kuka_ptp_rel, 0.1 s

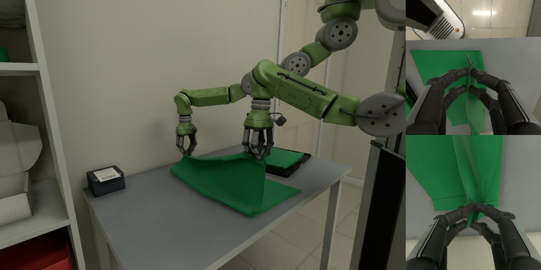R joints 0 52 4 28 148 102 102, 676 -197 902, 0 0 -100, 68 73 0, 0, tips 18 -5 146, 18 9 146, -18 -1 144, -18 -18 145. L joints -30 -44 81 77 113 148 13, 365 66 994, 7 8 -99, 68 72 10, 1, tips 18 0 145, 18 -16 146, -18 -19 146, -18 -3 144. Torso joints 800. Base. Camera 396 747 1232, 20 -95 -24, -98 -20 -2

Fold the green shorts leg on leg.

R: PTP_REL {A1 0.29, A2 -0.62, A3 -0.01, A4 0.40, A5 0.14, A6 -0.31, A7 -0.15}
L: PTP_REL {A1 -0.51, A2 0.50, A3 -2.31, A4 1.34, A5 1.96, A6 -0.62, A7 1.62}
L: GRIP(0.0)
